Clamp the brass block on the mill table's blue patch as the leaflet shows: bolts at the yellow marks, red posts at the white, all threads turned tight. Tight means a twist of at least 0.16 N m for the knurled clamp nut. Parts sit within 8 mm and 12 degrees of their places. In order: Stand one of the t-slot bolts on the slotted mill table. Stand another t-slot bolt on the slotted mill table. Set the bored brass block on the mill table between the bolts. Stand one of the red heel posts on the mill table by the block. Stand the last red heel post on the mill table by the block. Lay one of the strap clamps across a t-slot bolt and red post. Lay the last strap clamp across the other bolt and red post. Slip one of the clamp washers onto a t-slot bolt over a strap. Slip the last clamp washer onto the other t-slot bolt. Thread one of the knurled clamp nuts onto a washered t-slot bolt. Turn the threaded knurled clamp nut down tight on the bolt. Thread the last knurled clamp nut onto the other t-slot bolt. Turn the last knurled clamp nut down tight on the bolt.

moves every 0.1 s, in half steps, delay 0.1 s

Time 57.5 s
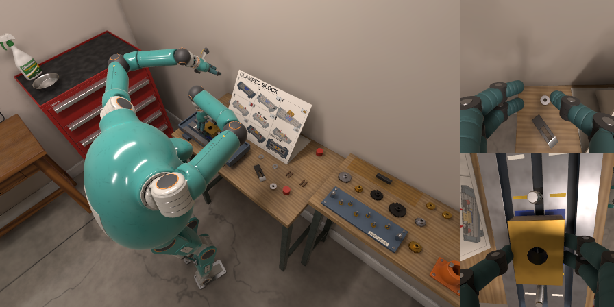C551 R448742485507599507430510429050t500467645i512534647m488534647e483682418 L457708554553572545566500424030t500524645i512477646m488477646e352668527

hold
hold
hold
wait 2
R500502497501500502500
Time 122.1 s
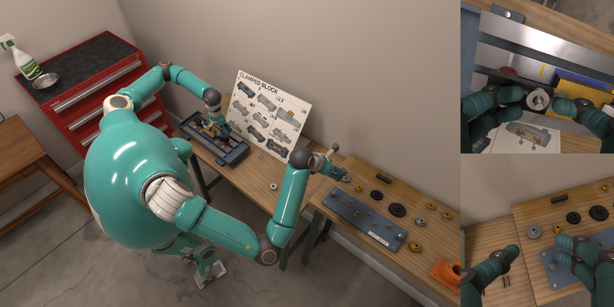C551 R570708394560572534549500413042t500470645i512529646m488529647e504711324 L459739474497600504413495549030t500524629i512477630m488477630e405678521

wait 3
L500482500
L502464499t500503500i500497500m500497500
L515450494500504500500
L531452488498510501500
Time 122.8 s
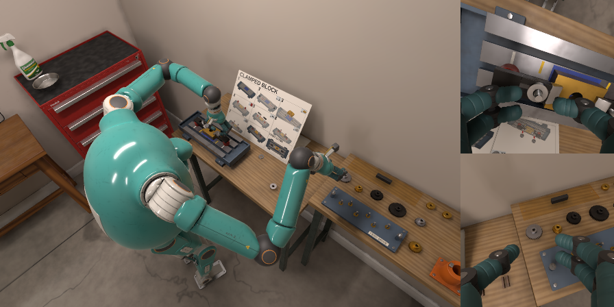C551 R570708394560572534549500413042t500470645i512529646m488529647e504711324 L460733474497600505414495550034t500526629i512475630m488475630e407674521

L558474478498514501500
L582504471497516500500
L595524465497520500500
L594530463497524500500e574512445
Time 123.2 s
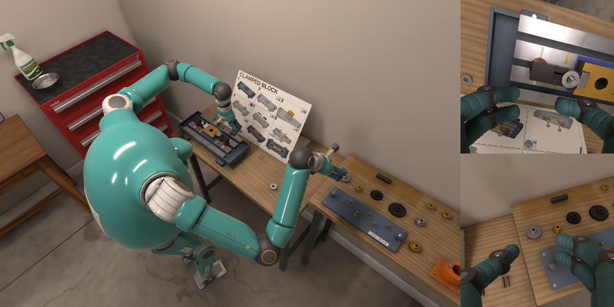C551 R570708394560572534549500413042t500470645i512529646m488529647e504711324 L476732468497600503420496560036t500527629i512474630m488474630e420675513

L591534462499528498500e567512443
L591536462498530497500e564516438
L591540462498528497500e559518431
L587542463498526497500
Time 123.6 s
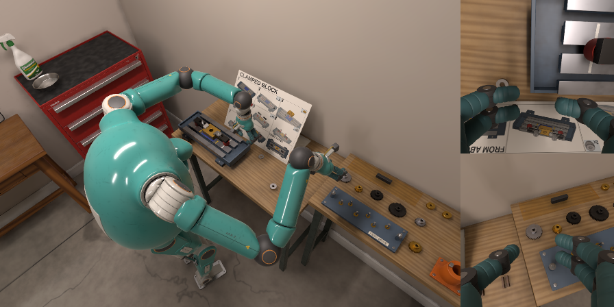C551 R570708394560572534549500413042t500470645i512529646m488529647e504711324 L496740460498600501434498575036t500527629i512474630m488474630e434678499

L570552470498522497500
L549562480498516497500
L527554490499510498500
L511538495
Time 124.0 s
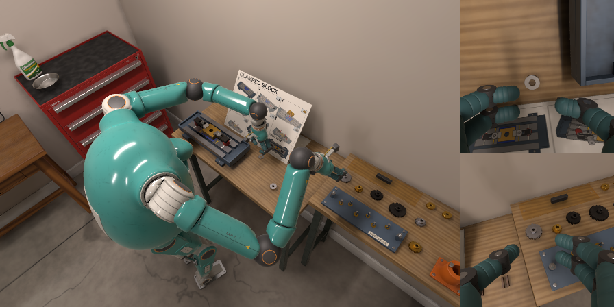C551 R570708394560572534549500413042t500470645i512529646m488529647e504711324 L507751455499600500444499583036t500527629i512474630m488474630e441684487

L502518499
L500506500
hold
hold
hold
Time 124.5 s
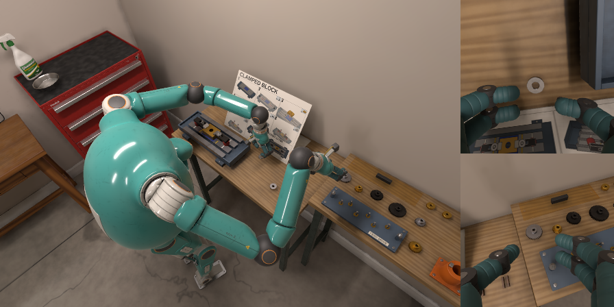C551 R570708394560572534549500413042t500470645i512529646m488529647e504711324 L508753455499600500445500583036t500527629i512474630m488474630e441685487

L500516500
L500532500500502497500
L499542498
L502542499
L500534500
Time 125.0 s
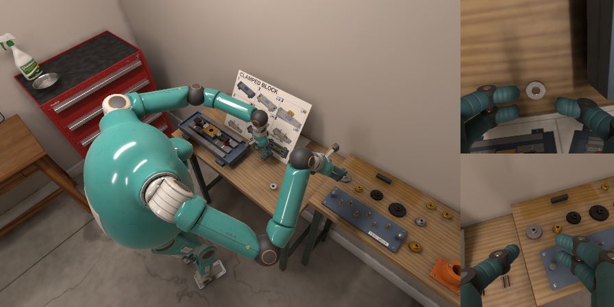C551 R570708394560572534549500413042t500470645i512529646m488529647e504711324 L508760455500600500445500584036t500527629i512474630m488474630e441690485

L500522500
L500516500
L500514500
hold
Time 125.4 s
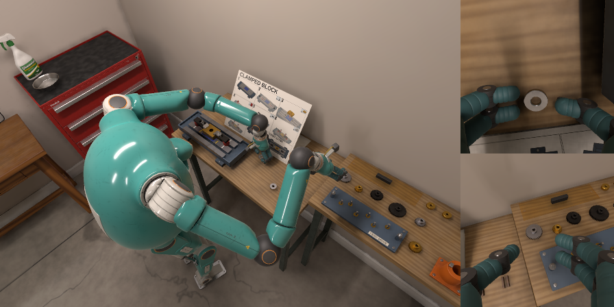C551 R570708394560572534549500413042t500470645i512529646m488529647e504711324 L508765455500600500445500584036t500527629i512475630m488475630e441692484

hold
Li500499501m500499501
hold
hold
Li500499502
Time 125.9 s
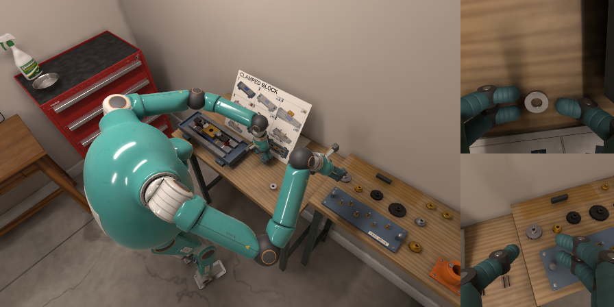C551 R570708394560572534549500413042t500470645i512529646m488529647e504711324 L508765455501600500445500584036t500527629i512475630m488475630e441692484

L498504501t500495500i500503501m500503501
Li500504501m500504501
L498504501i500504501m500504501
Lt500497501i500504501m500504501
Lt500498500i500504500m500505500
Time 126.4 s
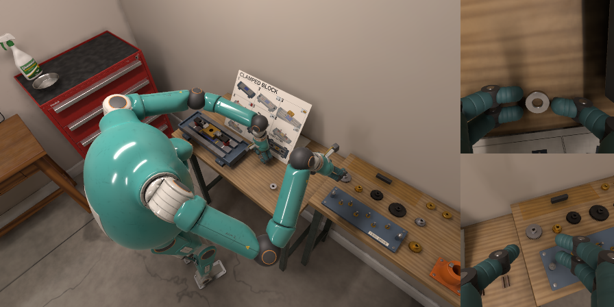C551 R570708394560572534549500413042t500470645i512529646m488529647e504711324 L508765454501600500445501584027t500523629i512479630m488479630e441692484

L500504503t500497500i500505500m500505500
Lt500497500i500505500m500505500
Lm500504501
Lt500497501i500504501m500504501
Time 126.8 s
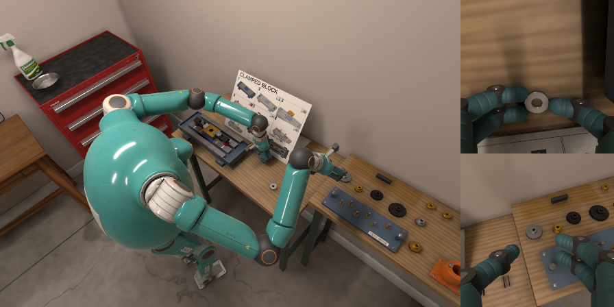C551 R570708394560572534549500413042t500470645i512529646m488529647e504711324 L508765455501600500445500584019t500520629i512484630m488484630e441692484

Lt500502500i500504500m500499500
Lt500500499i500500499m500501500
Lt500497498i500501499m500502499
hold
Lt500496499i500502500m500503499
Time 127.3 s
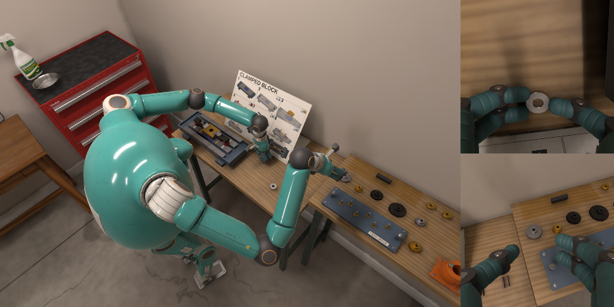C551 R570708394560572534549500413042t500470645i512529646m488529647e504711324 L508765454501600500445500584018t500520629i512485630m488484630e441692484

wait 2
L498496501
L498486501
L500464503500496500500
L500440503500492500500e502462516
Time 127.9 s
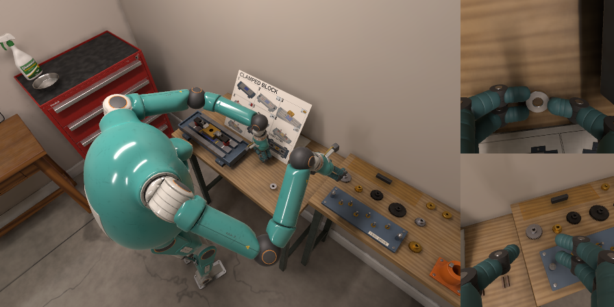C551 R570708394560572534549500413042t500470645i512529646m488529647e504711324 L508761455501600500445500583018t500519629i512485630m488484630e441690486

L492416506500488500500
L481404511500484500500
L463424524500478500500
L443450538498472501500
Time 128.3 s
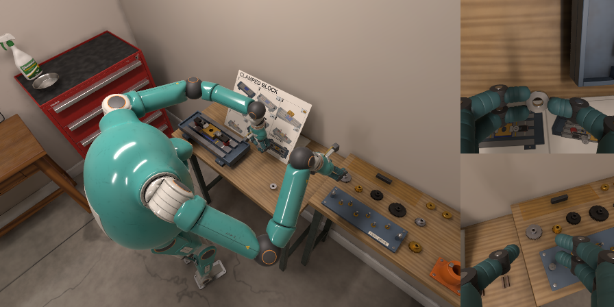C551 R570708394560572534549500413042t500470645i512529646m488529647e504711324 L503743457501600501435500576018t500519629i512485630m488484630e438680494

L424468549498468501500
L412476555500464503500e431486579
L408478558501462502500
L407476559500462500500
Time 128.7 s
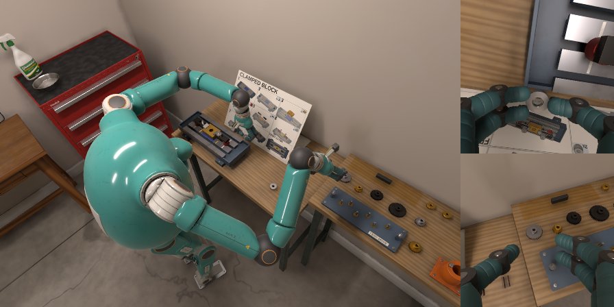C551 R570708394560572534549500413042t500470645i512529646m488529647e504711324 L486737469501600501418500557018t500519629i512485630m488484630e423678510

L406476557498464501500
L406476557498464501500
L407474556500466503500
L406474554500468503500
